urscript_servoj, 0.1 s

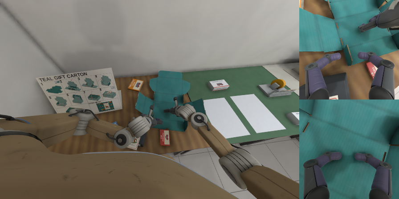R joints 25 3 -43 67 -13 -49 121, 483 -49 0, 50 26 -83, 44 -90 -2, 30, tips 0 -26 126, 0 21 126. L joints 32 17 -96 109 55 -81 125, 347 61 78, 59 -14 -80, -15 -99 6, 39, tips 0 28 130, 0 -27 130. Torso joints 579. Base. Head 14 55. Camera 83 18 658, 56 14 -82, 24 -97 0
servoj([0.4318, 0.0450, -0.7440, 1.1644, -0.2218, -0.8533, 2.1135]) # right
rq_move(195) # right
set_thumb([0.000, -0.026, 0.126]) # right
set_index([0.000, 0.021, 0.126]) # right
servoj([0.5623, 0.2926, -1.6806, 1.9013, 0.9555, -1.4157, 2.1896]) # left
rq_move(176) # left
set_thumb([0.000, 0.028, 0.130]) # left
set_index([0.000, -0.027, 0.130]) # left
set_torso([0.579])
set_base([0.000, 0.000, 0.0000])
set_head([0.2447, 0.9595])

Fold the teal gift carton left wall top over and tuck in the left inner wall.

servoj([0.4364, 0.0406, -0.7513, 1.1291, -0.2093, -0.8306, 2.1088]) # right
rq_move(175) # right
set_thumb([0.000, -0.028, 0.130]) # right
set_index([0.000, 0.027, 0.130]) # right
servoj([0.5771, 0.2779, -1.7215, 1.8808, 0.9828, -1.4184, 2.2140]) # left
rq_move(177) # left
set_thumb([0.000, 0.026, 0.130]) # left
